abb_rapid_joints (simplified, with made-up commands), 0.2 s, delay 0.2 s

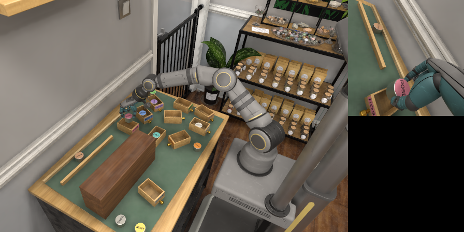R joints 24 54 39 69 -21 33 -19, 657 48 118, -1 0 -100, 90 44 -1, 20, tips 14 16 105, 13 60 105, 5 37 53. Torso joints 481. Base. Camera 119 760 939, 29 -68 -68, -89 -45 7
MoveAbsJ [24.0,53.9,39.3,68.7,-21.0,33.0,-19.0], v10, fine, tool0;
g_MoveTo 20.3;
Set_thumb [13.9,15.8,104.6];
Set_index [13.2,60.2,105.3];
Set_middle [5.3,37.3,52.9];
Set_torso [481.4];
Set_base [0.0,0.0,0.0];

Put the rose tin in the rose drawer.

MoveAbsJ [21.9,61.3,37.4,60.6,-21.7,32.6,-20.3], v200, fine, tool0;
g_MoveTo 5.2;
Set_thumb [15.5,34.0,100.5];
Set_index [15.1,43.6,100.6];
Set_middle [5.3,37.4,52.8];
Set_base [0.1,0.1,0.0];
